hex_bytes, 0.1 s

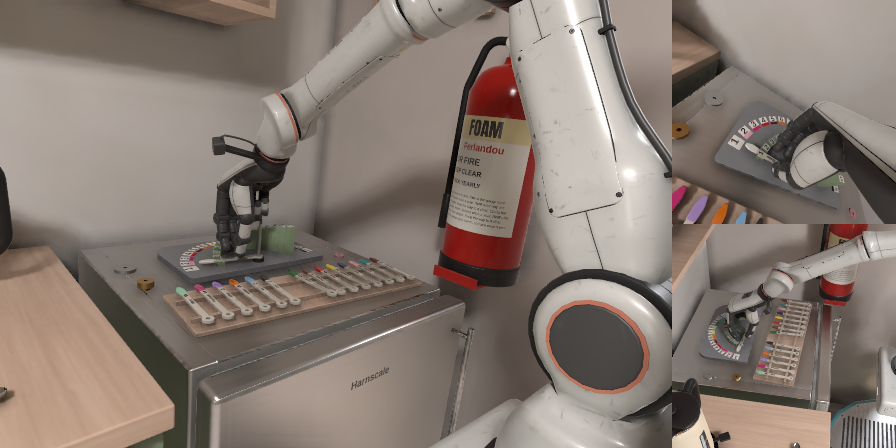R -171 268 840, 0 100 -1, -58 1 81, 16, tips 21 48 177, 34 85 178, 9 86 178, -15 59 87, -31 57 79. Base. Camera 321, 3 24 97, 99 -11 0

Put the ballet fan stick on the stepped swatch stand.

800800800800800800E188008008008008008008008008008008008008077FC818800800800
